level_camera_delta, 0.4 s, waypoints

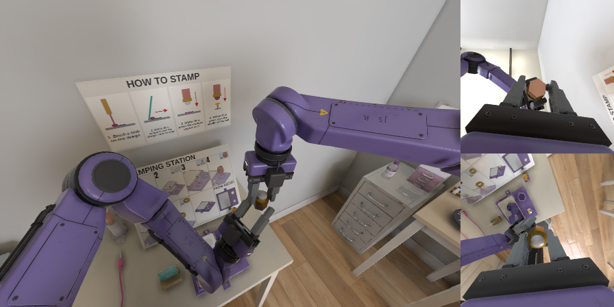R 76 339 265, -4 100 -2, 98 4 17, 38. L 77 374 264, 59 -64 50, -64 2 77, 48. Base. Camera 1464, 0 62 78, 100 0 0

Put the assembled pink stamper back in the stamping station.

R500492499500500500491 L492509492500500500500 B500500500
